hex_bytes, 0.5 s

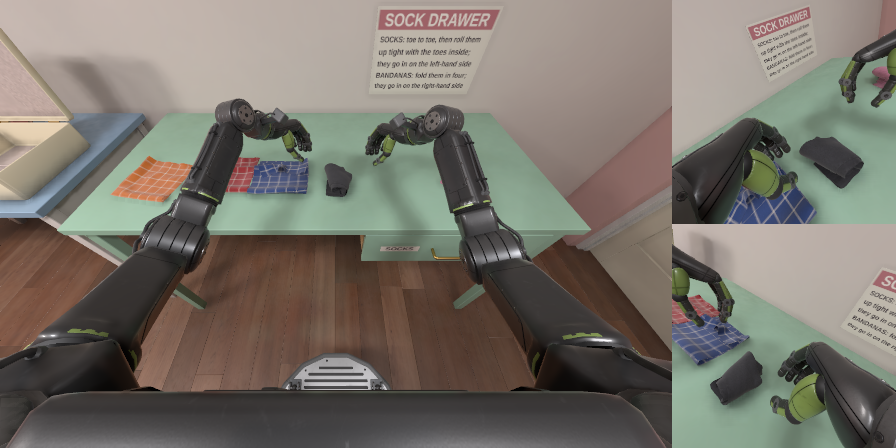R 111 406 572, -38 92 5, -32 -18 93, 29, tips 15 25 124, 21 69 125, 4 69 125, -12 70 121, -28 71 109. L -97 401 584, 37 93 4, -36 18 -92, 29, tips 15 -25 124, 21 -69 125, 4 -69 126, -13 -70 122, -28 -71 109. Base. Head 0 52. Camera 720, 0 79 61, 100 0 0

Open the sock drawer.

7F57FB7FC800800800B1680080080080080080080080080080080080080080080080C7FC803800800800B1F8008008008008008008008008008008008008008008005A819E800800800
